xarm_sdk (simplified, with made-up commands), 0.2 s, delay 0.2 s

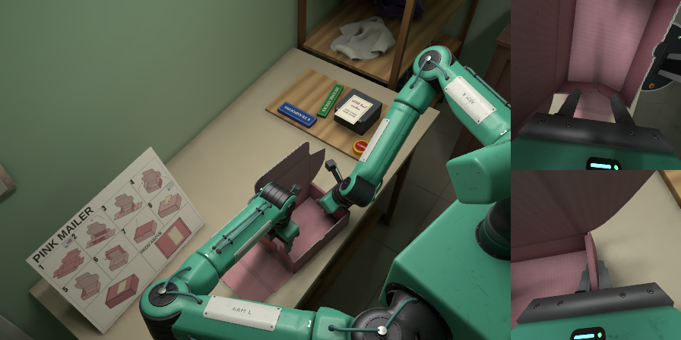R 518 -94 27, 56 2 -83, 4 -100 0, 9. L 480 118 81, 0 1 -100, -100 -9 -1, 59. Base. Camera -1 525 1253, 49 -36 -80, -65 -75 -6
right.set_servo_cartesian([517.5, -94.3, 27.3, -179.8, -34.3, 1.9])
right.set_gripper_position(73)
left.set_servo_cartesian([480.2, 117.7, 81.5, -179.7, 0.4, -85.0])
left.set_gripper_position(457)
base.move(0.0, 0.0, 0.0)

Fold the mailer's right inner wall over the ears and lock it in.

right.set_servo_cartesian([520.0, -96.5, 19.0, -180.6, -35.1, 2.4])
right.set_gripper_position(0)
left.set_servo_cartesian([479.4, 123.0, 87.6, -180.9, 0.2, -84.0])
left.set_gripper_position(467)
